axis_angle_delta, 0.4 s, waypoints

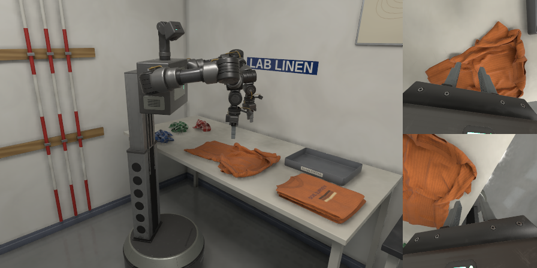R 457 -78 242, 0 1 -100, 7 -100 -1, 40. L 530 274 242, 8 15 -99, 41 -91 -11, 41. Base. Camera 588 -1516 736, -20 93 -32, 98 21 1

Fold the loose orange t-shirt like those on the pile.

right rotation: -0.60 -0.80 0.02 0.1
left position: 0.0 0.2 0.0; rotation: 0.67 0.32 0.67 0.4
base: 0.0 0.0 12.1
